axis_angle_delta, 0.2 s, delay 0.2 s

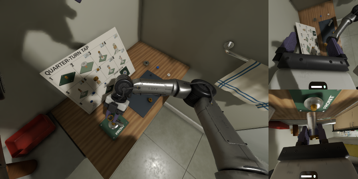R 342 92 103, -55 40 -73, -50 -86 -9, 28. L 530 103 518, 48 -54 -70, -87 -42 -27, 94. Base. Head -4 62. Camera 225 -5 575, 47 -4 -88, -8 -100 0

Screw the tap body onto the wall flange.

right position: -0.9 0.3 -0.5; rotation: -0.59 0.66 -0.46 6.1; gripper: 0.0
left position: 0.0 0.0 0.0
base: 0.0 0.0 0.0
head: 0.2 -0.1
